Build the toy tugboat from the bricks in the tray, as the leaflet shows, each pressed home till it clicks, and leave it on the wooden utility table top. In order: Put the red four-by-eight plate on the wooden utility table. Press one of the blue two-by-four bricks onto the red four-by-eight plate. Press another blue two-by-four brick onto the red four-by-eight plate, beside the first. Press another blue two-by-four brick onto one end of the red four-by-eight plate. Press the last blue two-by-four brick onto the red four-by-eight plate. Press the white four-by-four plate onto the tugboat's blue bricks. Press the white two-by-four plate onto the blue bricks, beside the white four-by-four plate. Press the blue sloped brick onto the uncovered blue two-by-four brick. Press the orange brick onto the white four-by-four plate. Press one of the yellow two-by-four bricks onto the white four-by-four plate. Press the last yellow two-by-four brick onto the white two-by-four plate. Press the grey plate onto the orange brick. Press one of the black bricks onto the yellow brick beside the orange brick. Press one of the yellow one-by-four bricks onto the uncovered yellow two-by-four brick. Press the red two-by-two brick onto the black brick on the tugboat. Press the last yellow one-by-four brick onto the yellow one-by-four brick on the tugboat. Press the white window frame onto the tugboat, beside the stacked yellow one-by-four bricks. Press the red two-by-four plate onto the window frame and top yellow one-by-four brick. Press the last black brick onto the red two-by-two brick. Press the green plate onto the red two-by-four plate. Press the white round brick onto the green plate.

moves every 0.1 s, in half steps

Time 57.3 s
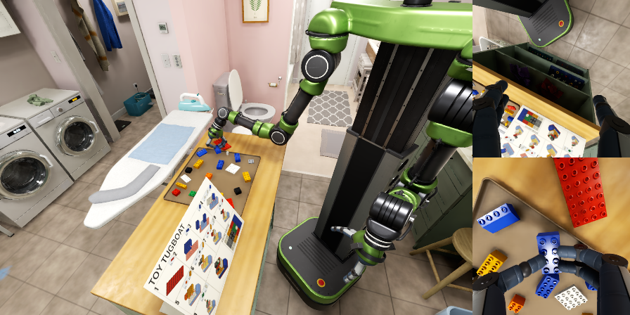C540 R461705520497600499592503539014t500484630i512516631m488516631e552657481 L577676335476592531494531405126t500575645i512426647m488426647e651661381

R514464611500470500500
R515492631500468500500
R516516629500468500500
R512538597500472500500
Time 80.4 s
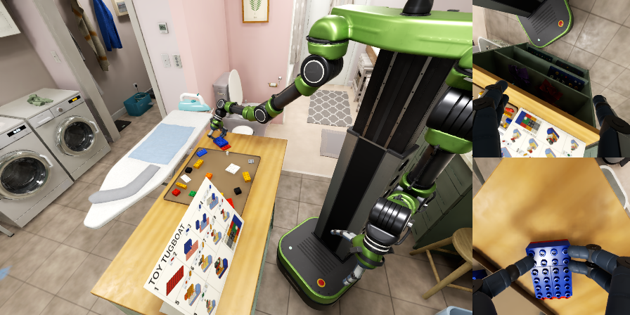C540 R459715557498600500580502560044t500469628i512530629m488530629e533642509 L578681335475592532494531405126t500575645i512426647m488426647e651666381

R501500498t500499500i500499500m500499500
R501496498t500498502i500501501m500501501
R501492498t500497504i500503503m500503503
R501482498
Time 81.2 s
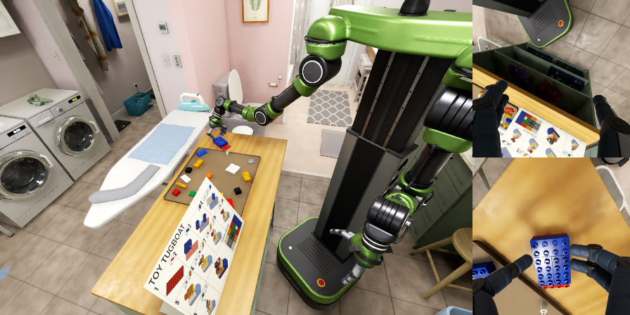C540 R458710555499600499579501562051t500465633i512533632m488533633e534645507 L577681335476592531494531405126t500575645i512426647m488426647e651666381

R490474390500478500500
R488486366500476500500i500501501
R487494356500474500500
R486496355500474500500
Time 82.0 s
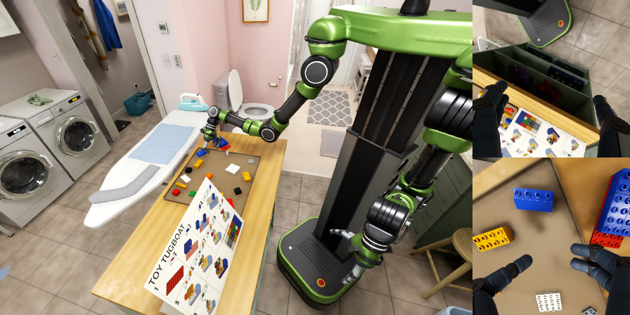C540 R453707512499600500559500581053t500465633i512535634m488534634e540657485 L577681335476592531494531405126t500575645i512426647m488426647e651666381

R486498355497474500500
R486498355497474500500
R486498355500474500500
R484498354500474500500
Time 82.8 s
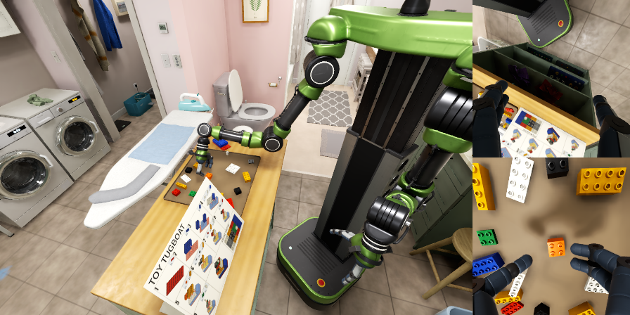C540 R447707465500600499533501594053t500465633i512535634m488534634e539659470 L577681335476592531494531405126t500575645i512426647m488426647e651666381

R486498355500474500500
R485498359500474500500
R486498367500476500500
R488502389499480502500
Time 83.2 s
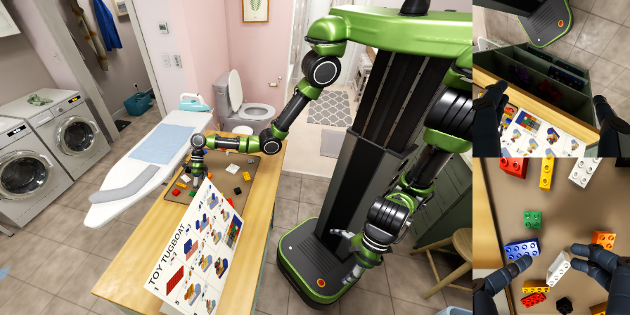C540 R445707442500600500519500598053t500465633i512535634m488534634e534657462 L577681335476592531494531405126t500575645i512426647m488426647e651666381

R493506414499484502500
R497514446
R500518476
R500518493
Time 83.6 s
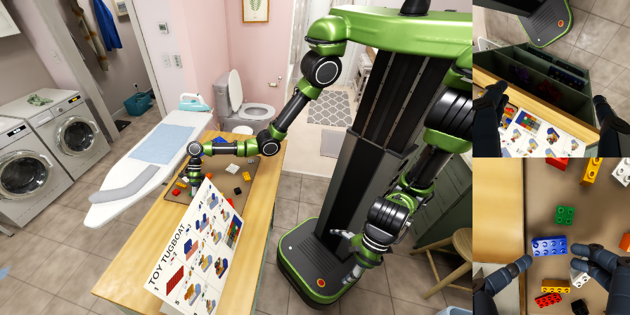C540 R443709431500600500512501599053t500465633i512535634m488534634e532655459 L577681335476592531494531405126t500575645i512426647m488426647e651666381

R502512501
R502506501
hold
hold
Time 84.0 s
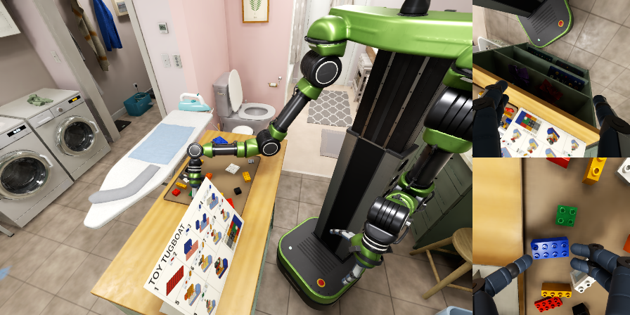C540 R443711431500600499512501599053t500465633i512535634m488534634e532655459 L577681335476592531494531405126t500575645i512426647m488426647e651666381

hold
R503506500t500501500i500498500m500499500
R504514501t500505498i500496499m500496499
R504522501t500502500i500498500m500499500
R504524501t500505498i500496499m500496499
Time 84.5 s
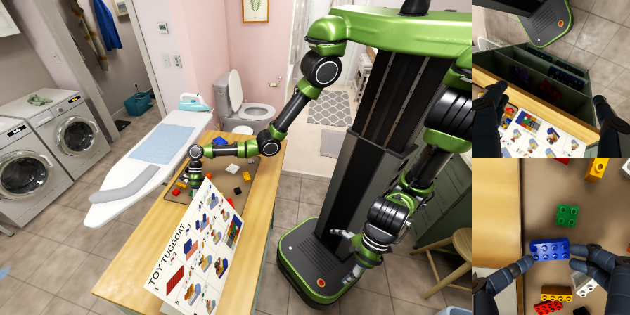C540 R444713431500600499512501599048t500468632i512532634m488532633e532655459 L577681335476592531494531405126t500575645i512426647m488426647e651666381

R503520502t500508497i500494498m500494498
R502514501i500494498
Rt500500498i500503500m500503500
Rt500496499i500503498m500502498
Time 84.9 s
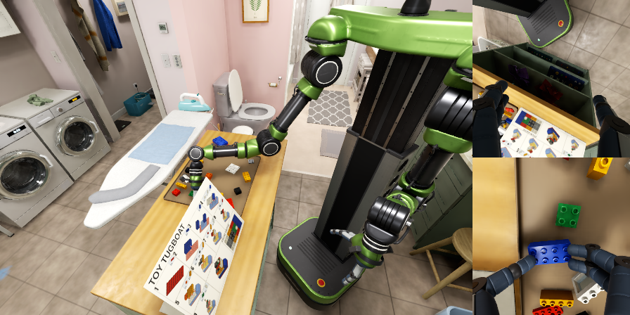C540 R444715431499600499512501599044t500470630i512531633m488531633e532655459 L578681335476592531494531405126t500575645i512426647m488426647e651666381

Rt500495499m500503498
Ri500502498m500501499
Rt500498500
Ri500500501
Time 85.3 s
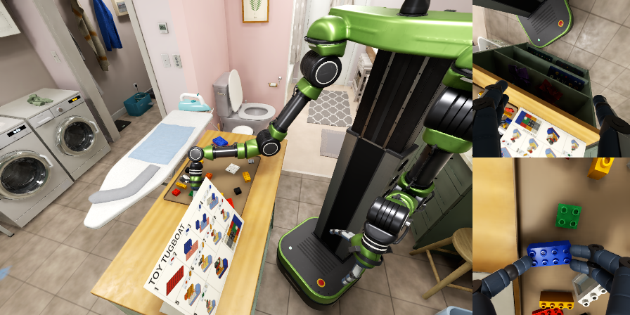C540 R444716431500600499512501599050t500466630i512533630m488533631e532655459 L577681335476592531494531405126t500575645i512426647m488426647e651666381

Rt500506500i500494500m500495500
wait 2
Rt500506500i500502500m500500499
Rm500500499
Rt500503499i500497499m500497499
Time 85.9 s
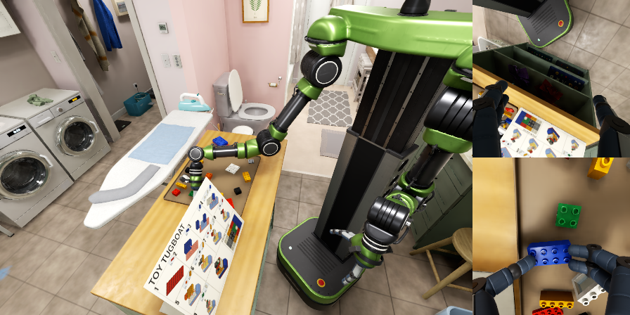C540 R444715431500600499512501599044t500471630i512532631m488531631e532655459 L577681335476592531494531405126t500575645i512426647m488426647e651666381

Rt500503497i500494498m500494498
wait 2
Rt500505498
R503490500t500506498
R503478500
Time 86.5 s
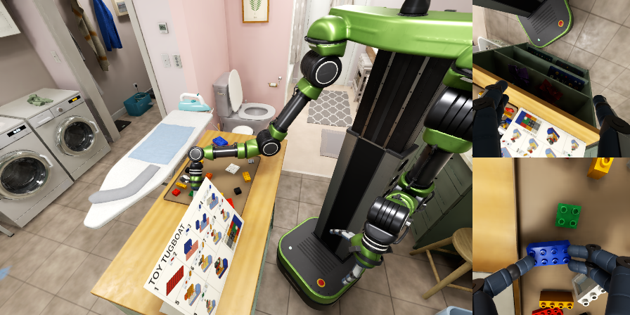C540 R444715431500600499512501599044t500469629i512530630m488530631e532655459 L577681335476592531494531405126t500575645i512426647m488426647e651666381

R503466500t500508498i500494499m500494499
R502462501
R502466501
Rt500509497i500493498m500493498
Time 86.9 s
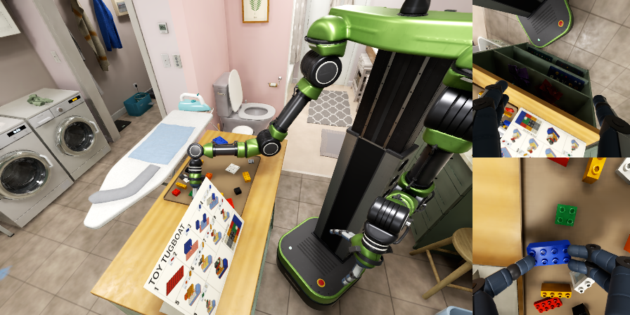C540 R444710431500600499512501599044t500469630i512530631m488530631e532655459 L577681335476592531494531405126t500575645i512426647m488426647e651666381

hold
Rt500510496i500492497m500492497
hold
Rt500512495i500491497m500491497
R503494502500496500500
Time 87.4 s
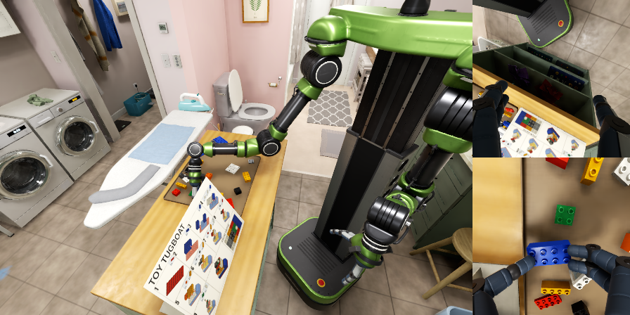C540 R444709431500600499512501599044t500469630i512530631m488530631e532655459 L577681335476592531494531405126t500575645i512426647m488426647e651666381

R505474513500482500500
R510454534500464500500t500513494i500490496m500490496
R521448571500442507500
R533458605502428518500t500515494i500489496m500489496
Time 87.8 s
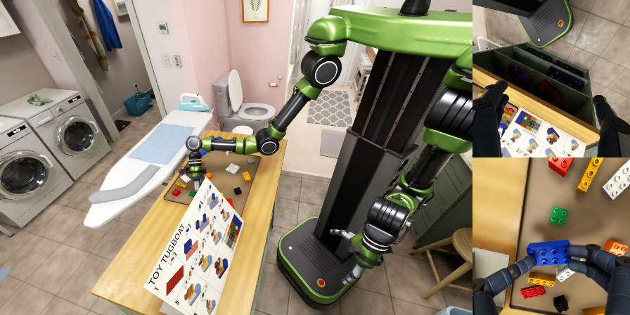C540 R445703438498600499491501600044t500469629i512530631m488530631e531655460 L577681335476592531494531405126t500575645i512426647m488426647e651666381

R542470621504426540500
R543476619508430557500
R543480612516434570500t500516493i500488496m500488496
R543480612527436573500
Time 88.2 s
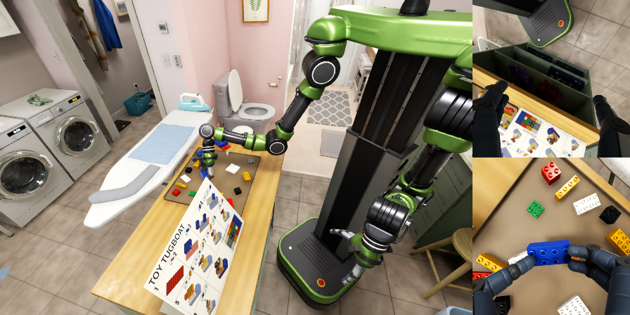C540 R451699457467594498455487588044t500469629i512530631m488530631e543661466 L577681335476592531494531405126t500575645i512426647m488426647e651666381

R544482617541436566500
R543484626554436556500
R544488635567436540500
R544490642576436525500
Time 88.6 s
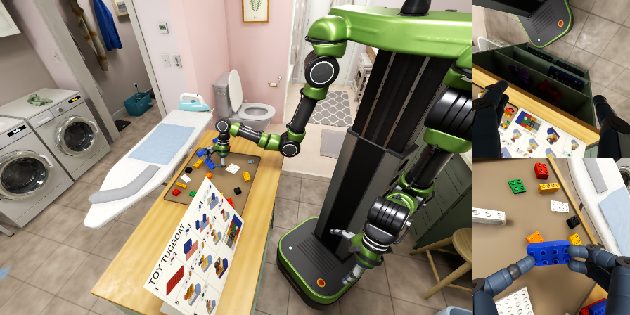C540 R457697478439579506438448559044t500469629i512530631m488530631e560666468 L578681335476592531494531405126t500575645i512426647m488426647e651666381

R544494645581438506500
R542496648583438493500
R542498648582440478500
R541502649578440467500
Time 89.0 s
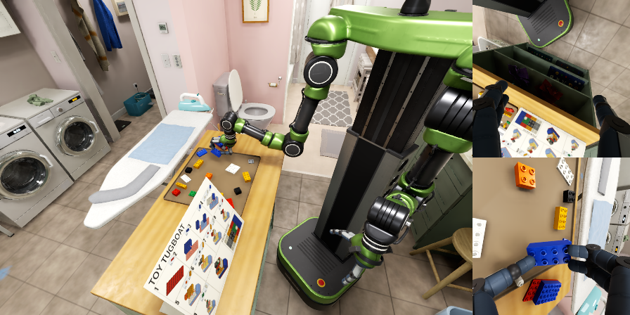C540 R463696502437576519424435507044t500469629i512530631m488530631e565667468 L577681335476592531494531405126t500575645i512426647m488426647e651666381

R541504649568440453500
R539506645556438442500
R532510634535440430500
R527520617514442422500
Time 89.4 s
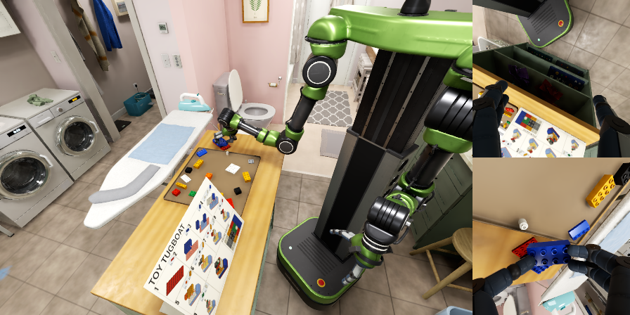C540 R470698524456587523414466463044t500469629i512530631m488530631e558665472 L577681335476592531494531405126t500575645i512426647m488426647e651666381

R519534597494448419500
R513546575480454422500
R507546549473466434500
R503540527474478450500
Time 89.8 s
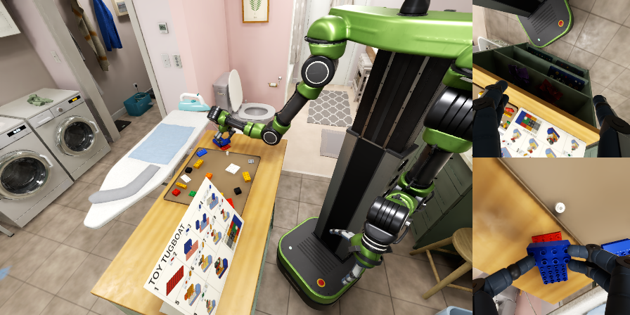C540 R472706536491599506418496443044t500469629i512530631m488530631e541658483 L577681335476592531494531405126t500575645i512426647m488426647e651666381

R502538511482488470500
R501540506
R502534501
R502524501
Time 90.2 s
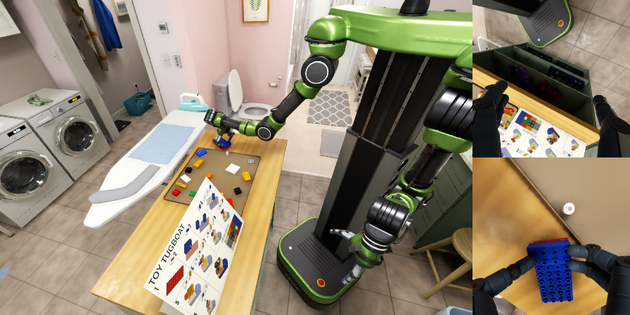C540 R472712537501600500420501440044t500469629i512530631m488530631e534653487 L577681335476592531494531405126t500575645i512426647m488426647e651666381

hold
hold
hold
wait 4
R499498502500498500500
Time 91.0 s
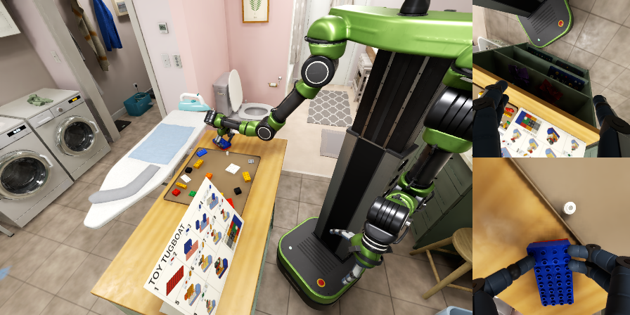C540 R472713537501600500420501440044t500469629i512530631m488530631e534653487 L577681335476592531494531405126t500575645i512426647m488426647e651666381

R496500502500496497500
R496502502
R499506502
R503510500500500500500
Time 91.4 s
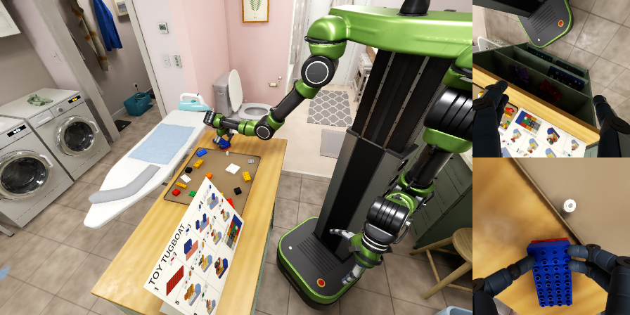C540 R471714538502600500421502439044t500469629i512530631m488530631e533653487 L577681335476592531494531405126t500575645i512426647m488426647e651666381

R504516498
R504524498
R505534496
R505534496
